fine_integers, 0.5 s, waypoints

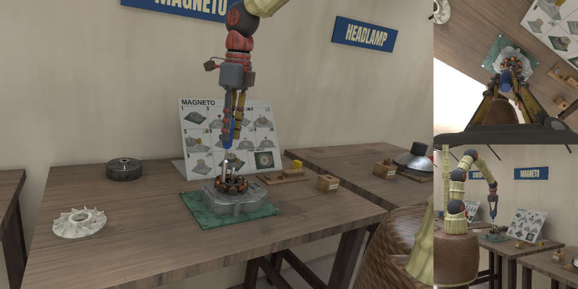R 391 420 227, 1 0 -100, 84 -54 0, 25. Base. Camera -292 526 405, 95 -10 -30, -8 -99 10
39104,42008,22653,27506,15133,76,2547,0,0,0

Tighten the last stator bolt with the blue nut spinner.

39079,41994,22616,27478,15221,-8,4265,9,-16,0
